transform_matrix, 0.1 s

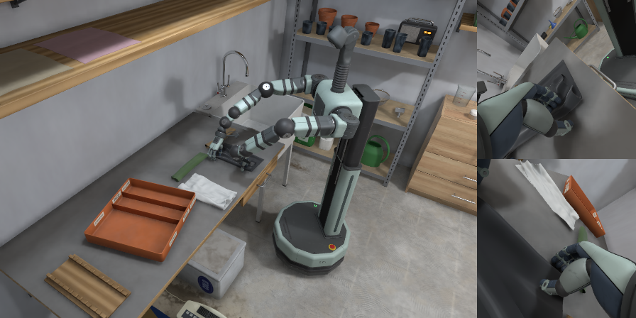R 659 -46 863, 0 0 -100, 67 74 0, 37, tips 13 14 104, 18 63 105, 3 64 105, -11 64 102. L 516 65 864, -1 -1 -100, 44 90 -2, 37, tips 13 -15 104, 17 -64 105, 4 -65 105, -11 -64 102. Base. Camera 740 1450 2039, -11 -78 -62, -99 11 3
right matrix: -0.738 0.674 -0.002 0.659 0.674 0.738 -0.002 -0.046 0.000 -0.003 -1.000 0.863; gripper: 0.037; thumb: 0.013 0.014 0.104; index: 0.018 0.063 0.105; middle: 0.003 0.064 0.105; ring: -0.011 0.064 0.102
left matrix: -0.897 0.443 -0.009 0.516 0.443 0.897 -0.012 0.065 0.003 -0.015 -1.000 0.864; gripper: 0.037; thumb: 0.013 -0.015 0.104; index: 0.017 -0.064 0.105; middle: 0.004 -0.065 0.105; ring: -0.011 -0.064 0.102
base: 0.000 0.000 0.000

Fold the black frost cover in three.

right matrix: -0.739 0.674 -0.001 0.657 0.674 0.739 0.001 -0.049 0.001 0.000 -1.000 0.860; gripper: 0.029; thumb: 0.012 0.018 0.104; index: 0.018 0.058 0.105; middle: 0.003 0.059 0.105; ring: -0.011 0.059 0.102
left matrix: -0.897 0.442 -0.010 0.515 0.442 0.897 -0.007 0.064 0.006 -0.011 -1.000 0.862; gripper: 0.029; thumb: 0.013 -0.019 0.104; index: 0.017 -0.059 0.105; middle: 0.004 -0.060 0.105; ring: -0.011 -0.059 0.102
